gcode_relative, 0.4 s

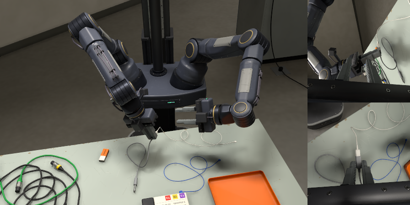R 525 -14 892, -4 37 -93, 32 89 34, 12. L 520 91 980, -33 -90 -27, 48 9 -87, 30. Camera 1427 64 1749, -79 -5 -61, -2 100 -6

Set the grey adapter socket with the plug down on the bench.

T1 G91 G1 X1.6 Y2.2 Z-50.6 A-13.8 B8.1 C-2.3 S0.3
T2 G91 G1 X0.0 Y0.3 Z0.0
